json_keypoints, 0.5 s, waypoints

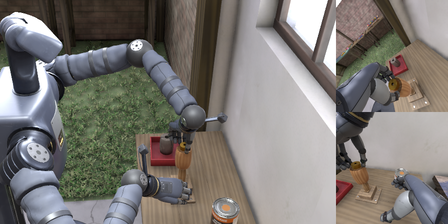R 461 -111 168, 8 57 -82, 99 -13 0, 85, tips 15 -3 125, 21 96 125, 4 96 125, -12 97 122, -28 97 106. L 531 35 227, -1 -1 -100, 8 -100 1, 37, tips 15 -21 124, 21 -73 126, 4 -73 125, -12 -73 121, -27 -76 109. Base. Camera 294 -1014 1117, 13 81 -57, 99 -13 4
{"right": {"points": [451.4, -179.0, 266.4, 408.9, -103.6, 168.0, 512.7, -117.6, 168.3], "thumb": [15.0, -3.3, 124.5], "index": [21.1, 96.4, 125.4], "middle": [3.7, 96.4, 125.4], "ring": [-12.5, 97.1, 122.0], "little": [-27.6, 97.2, 106.0]}, "left": {"points": [532.2, 36.5, 346.6, 533.4, 6.8, 226.8, 528.9, 63.9, 226.3], "thumb": [15.2, -20.6, 124.4], "index": [21.3, -72.9, 125.8], "middle": [3.5, -72.9, 125.1], "ring": [-12.5, -73.5, 121.4], "little": [-27.4, -75.5, 109.3]}, "base": [0.0, 0.0, 0.000]}

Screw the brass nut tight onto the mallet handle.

{"right": {"points": [451.6, -178.8, 266.6, 409.2, -103.5, 168.3, 512.9, -117.5, 168.5], "thumb": [15.1, -4.1, 124.4], "index": [21.0, 97.0, 125.3], "middle": [3.7, 96.6, 125.4], "ring": [-12.4, 97.3, 122.0], "little": [-27.9, 98.7, 105.7]}, "left": {"points": [532.2, 36.4, 346.5, 532.9, 12.4, 226.7, 529.3, 58.2, 226.3], "thumb": [15.3, -23.9, 124.6], "index": [21.3, -67.7, 125.0], "middle": [4.1, -62.8, 125.1], "ring": [-12.5, -64.5, 121.4], "little": [-27.4, -65.6, 109.3]}, "base": [0.2, 0.0, 0.000]}
